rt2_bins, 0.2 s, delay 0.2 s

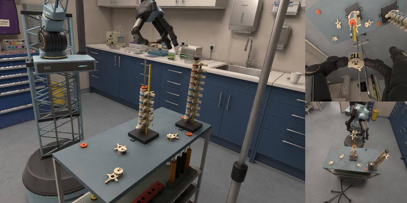R 740 323 468, 35 -1 -93, 11 99 3, 36, tips 0 -31 158, 30 97 176, 0 28 160, -30 95 176. Camera 1521 -140 557, -79 49 -36, 50 86 6

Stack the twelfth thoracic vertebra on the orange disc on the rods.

0 124 127 113 128 127 134 219 128 128 128 128 128 128 128 128 128 128 128 128
